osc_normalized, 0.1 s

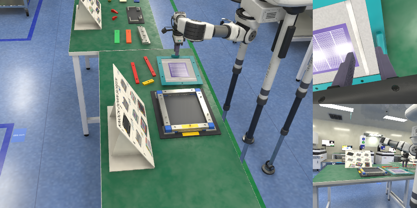R 519 -243 877, 0 1 -100, -17 -99 -1, 36. Base. Camera 1148 1335 1905, -24 -72 -65, -96 28 5

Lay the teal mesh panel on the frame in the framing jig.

[-0.012, -0.059, -0.002, 0.000, 0.000, 0.000, 0.34, 0.000, 0.000, 0.000]
